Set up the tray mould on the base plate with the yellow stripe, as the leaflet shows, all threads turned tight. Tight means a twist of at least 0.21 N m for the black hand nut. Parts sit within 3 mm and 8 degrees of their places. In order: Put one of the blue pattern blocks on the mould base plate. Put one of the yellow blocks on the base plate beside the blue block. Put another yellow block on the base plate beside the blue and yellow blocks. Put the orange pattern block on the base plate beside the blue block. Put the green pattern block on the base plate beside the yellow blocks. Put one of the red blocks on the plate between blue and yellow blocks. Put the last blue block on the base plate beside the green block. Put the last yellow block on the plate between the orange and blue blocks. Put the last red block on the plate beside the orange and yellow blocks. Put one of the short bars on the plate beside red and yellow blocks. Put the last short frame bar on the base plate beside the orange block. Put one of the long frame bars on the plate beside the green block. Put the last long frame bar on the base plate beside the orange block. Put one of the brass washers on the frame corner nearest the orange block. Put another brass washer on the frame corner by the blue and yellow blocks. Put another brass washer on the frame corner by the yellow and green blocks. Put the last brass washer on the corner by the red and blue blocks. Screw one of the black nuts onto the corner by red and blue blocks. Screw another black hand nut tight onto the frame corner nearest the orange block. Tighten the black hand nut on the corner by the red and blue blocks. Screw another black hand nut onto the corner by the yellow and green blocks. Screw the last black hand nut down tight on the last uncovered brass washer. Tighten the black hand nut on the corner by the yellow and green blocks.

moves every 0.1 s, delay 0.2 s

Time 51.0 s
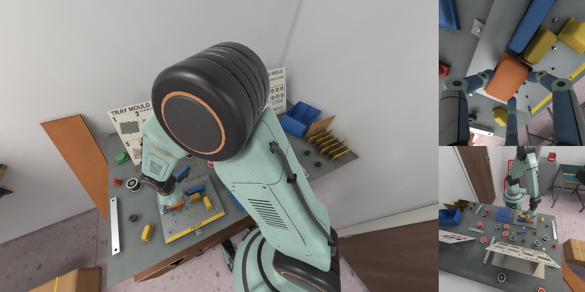C553 R451660298500600498543498410060t500458647i531519646m469518646e496525283 E475552

R500504500
R500504500
R500503500
hold
hold
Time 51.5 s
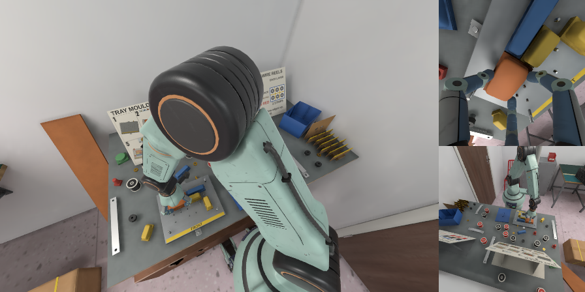C553 R452663298500600498543498410060t500458647i531519646m469518646e495526284 E475552

Rt500510498i496494498m502495499
Rt500503500i499497500m500498500
Rt500499500i501500500m499500500
Rt500497500i503501500m497501500
Rt500495500i505502500m495502500
Rt500495500i509504500m491505500
Rt500498499m493504500
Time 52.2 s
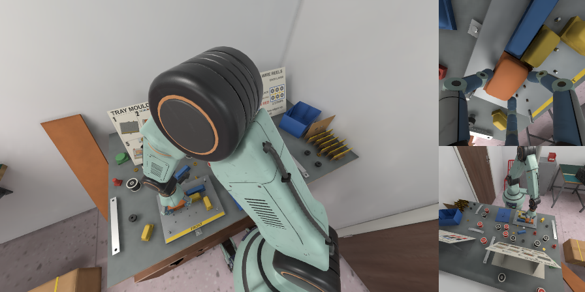C553 R452663298500600498543499410064t500455647i532520646m468519646e495526284 E475552

Rt500501499
Rt500502500m499501500
hold
hold
R501492499
R503484498
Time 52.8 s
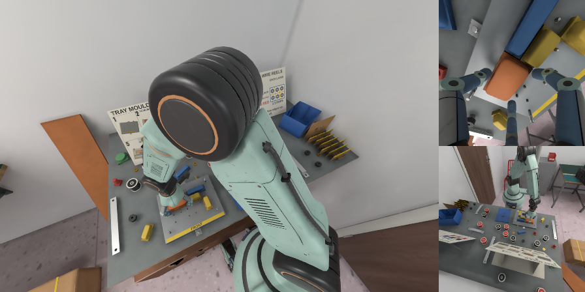C553 R452663298500600498543498410078t500453646i540524646m460523646e495526284 E475552

R511477495
R520473491501500500500
R525474488
R527477486501500499500
R522484489
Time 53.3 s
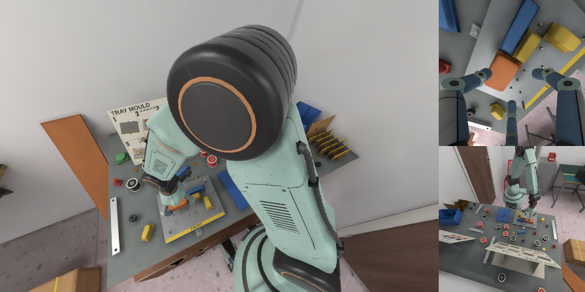C553 R456654296499600499543499410078t500453647i541524646m460523646e503519280 E475552

R516489492
R508495496
hold
hold
hold
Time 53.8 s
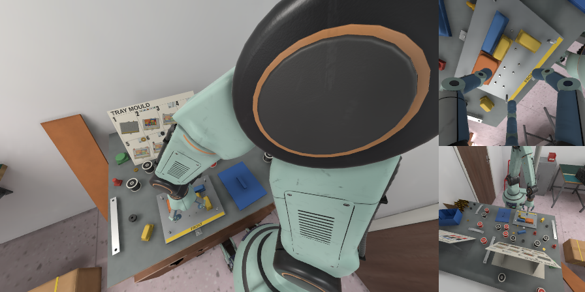C553 R466645291500600500543500410078t500453647i541524646m460523646e515513274 E475552

hold
B497503500
B493508500
B488514500
B484519499
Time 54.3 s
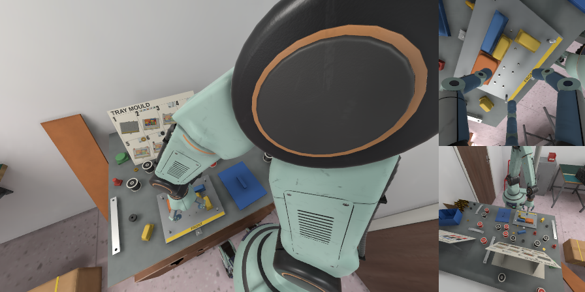C553 R466646290500600500543500410078t500453647i541524646m460523646e515513274 E475552

B479524499
B476528499
B473532499
B472534499
B470535499
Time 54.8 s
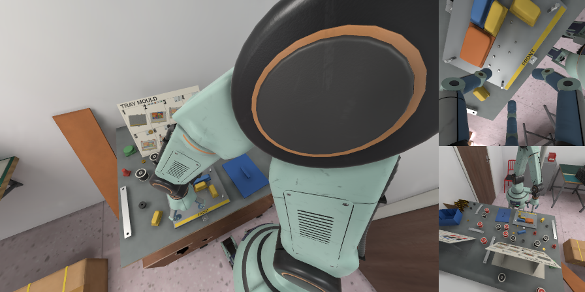C553 R466645291500600500543500410078t500453647i541524646m460523646e516513276 E475552

B469536499
B470535499
B471534499
B474531499
B477528499
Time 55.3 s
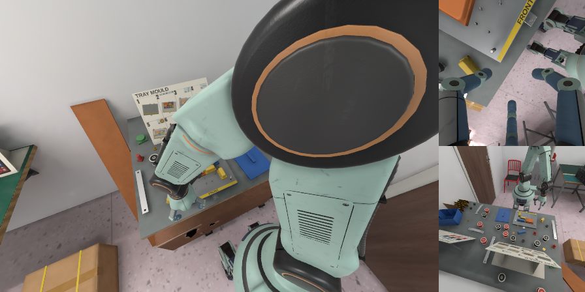C553 R466645291500600500543500410078t500453647i541524646m460523646e516513277 E475552

B480524499
B483519499
B487514499
B493509500
hold
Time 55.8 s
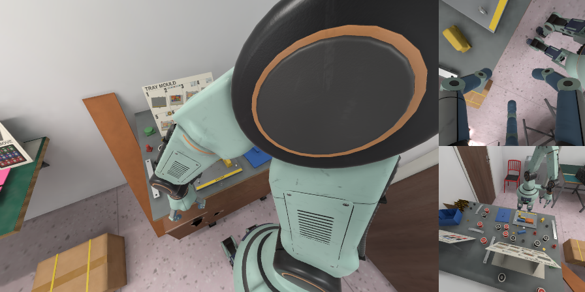C553 R466645291500600500543500410078t500453647i541524646m460523646e516513276 E475552

B500502500
B500505500
B500510500
B500515500
B500519500
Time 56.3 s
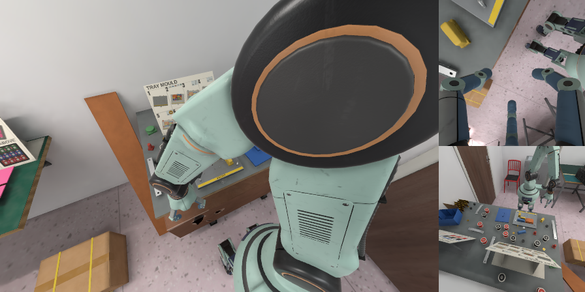C553 R466645291500600500543500410078t500453647i541524646m460523646e515513274 E475552

B499522500
B499524500
B500527500
B500530500
B500533500
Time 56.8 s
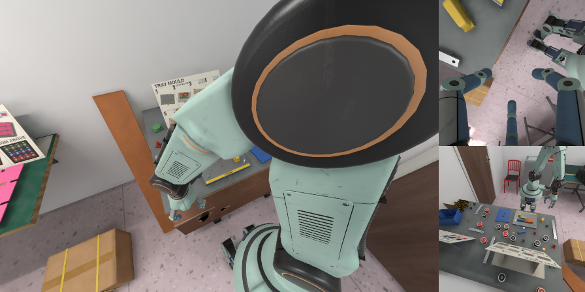C553 R466645291500600500543500410078t500453647i541524646m460523646e516513275 E475552

B500535500
B500536501
B500536501
B500538500
B500538500
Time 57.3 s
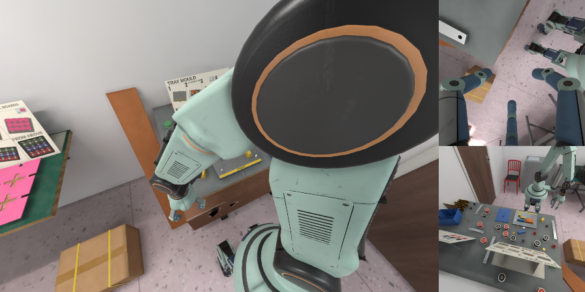C553 R466645291500600500543500410078t500453647i541524646m460523646e517513275 E475552

B500538500
B500537500
B500536500
B500535500
B500533500
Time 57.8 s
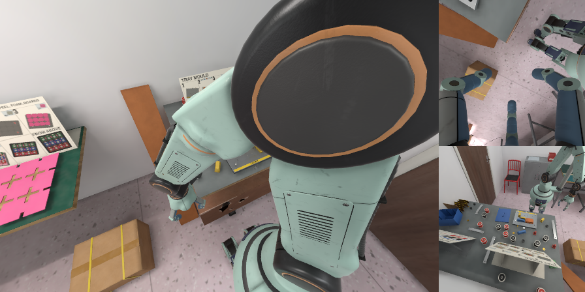C553 R466645291500600500543500410078t500453647i541524646m460523646e517513275 E475552

B500530500
B500527501
B500525501
B500522500
B500519500
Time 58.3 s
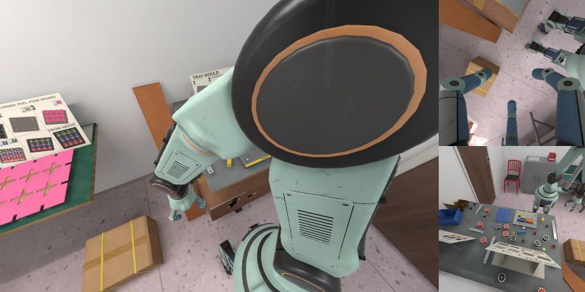C553 R466645291500600500543500410078t500453647i541524646m460523646e516513275 E475552

B500515500
B500510500
B500506500
B500503500
B502503500
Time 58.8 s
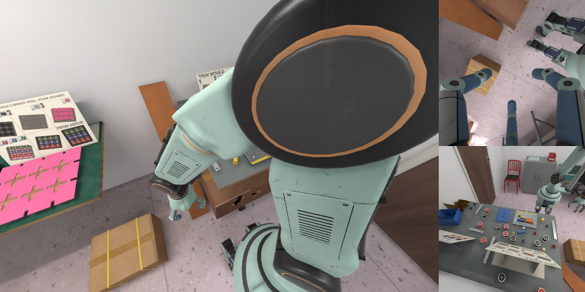C553 R466645291500600500543500410078t500453647i541524646m460523646e516513274 E475552

B505507500
B509512500
B512517500
B515522500
B518526500
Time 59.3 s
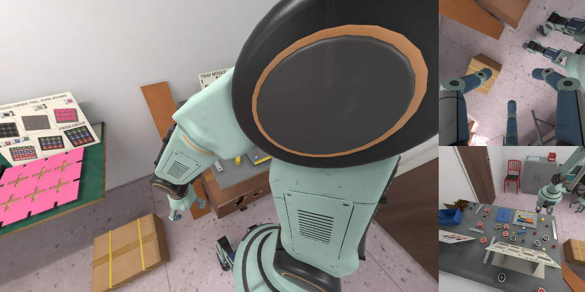C553 R466645291500600500543500410078t500453647i541524646m460523646e516513274 E475552

R499500500 B521529500
B523532500
B525535500
B525536500
B525536500
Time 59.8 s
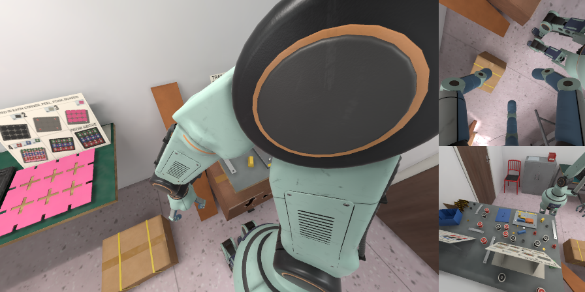C553 R466645291500600500543500410078t500453647i541524646m460523646e517513274 E475552

B526536500
B526535500
B524534500
B522531500
B520529500
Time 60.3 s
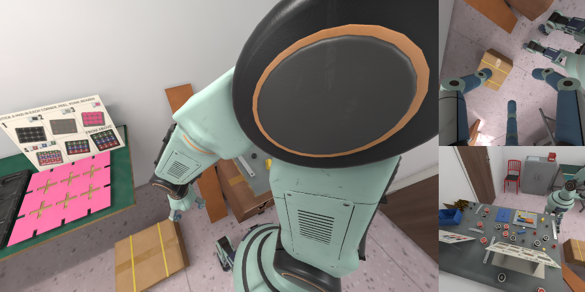C553 R466645291500600500543500410078t500453647i541524646m460523646e518513273 E475552

B518525501
B515521501
B512517500
B508511499
B504506500
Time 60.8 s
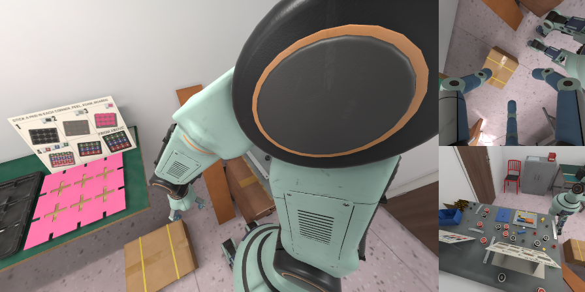C553 R466645291500600500543500410078t500453647i541524646m460523646e517513274 E475552

hold
hold
R502499504501508500500
R504498509501518500500t500504500i495497500m505497500
R507497516502529499500t500501500i500499500m501500500
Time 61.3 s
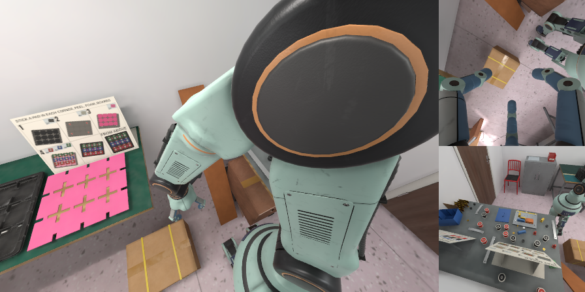C553 R466645291500600500542500409078t500453647i541524646m460523646e515513274 E475552

R510496522503538499500i500499500
R512495529504544500500
R515494536504547501500
R518492541505549501500
R519492543505549501500
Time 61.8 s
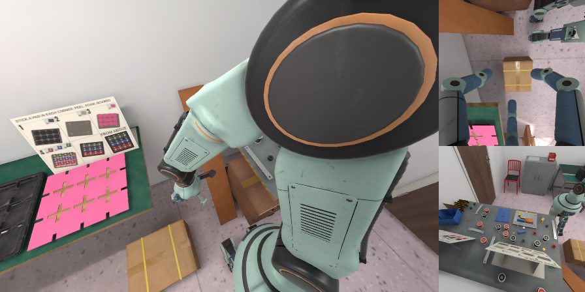C553 R472643303502600504477504403075t500454647i539522646m461523646e518512276 E475552

R519492544505548502500
R520491548506550502500
R521491549506549503500
R522491550506549503500
R522492551506549504500
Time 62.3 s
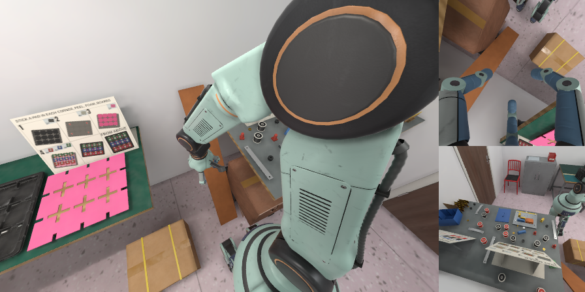C553 R483639328504599510408507461075t500454647i539522646m461523646e522512280 E475552

R522492551507548505500
R523491552507549505500
R522492552507549505500
R522492551508548506500
R522492552508548507500
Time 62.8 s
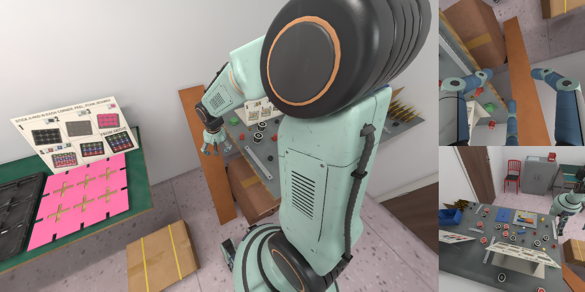C553 R496634355506599515414498551075t500454647i539522646m461523646e524515288 E475552

R522492552508549508500
R521494550508548508500
R521494549509548509500
R520494547509547509500
R519495544509547510500
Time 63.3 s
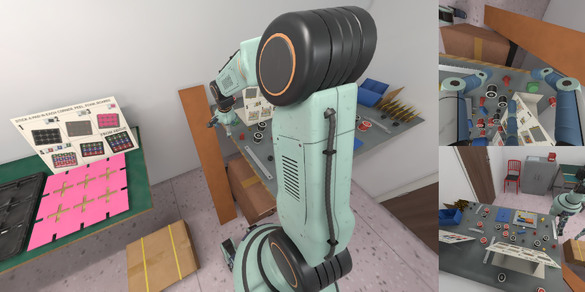C553 R507630380509597521480481596075t500454647i539522646m461523646e526520300 E475552

R518496542509547511500
R517497540509547511500
R515499536509546511500
R512501529509543511500
R509502523509539511500
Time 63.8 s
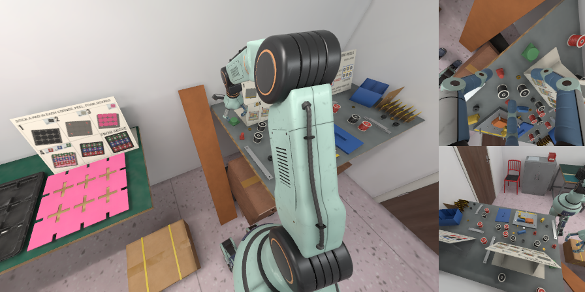C553 R519627406512596527573473563075t500454647i539522646m461523646e528529312 E475552

R506503515507529508500
R503504509505520506500
R501502504503510503500
hold
hold
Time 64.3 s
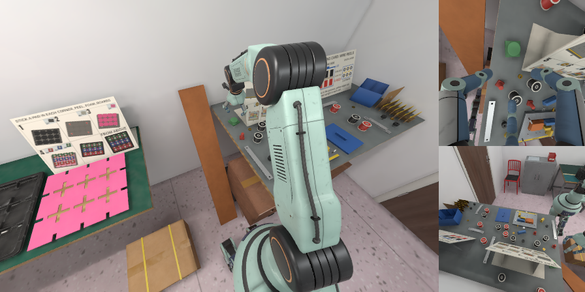C553 R523628416513594531598483510075t500454647i539522646m461523646e529534318 E475552

hold
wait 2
R500509507
R500520515
R500534523
R500543530500501500500
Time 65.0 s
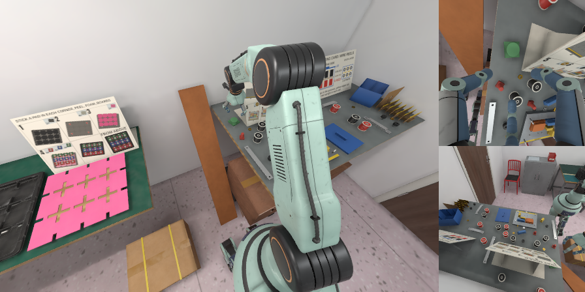C553 R523630417513594532598483510075t500454647i539522646m461523646e529536320 E475552

R500547533
R499544532
R500536525
R500524517
R500512509
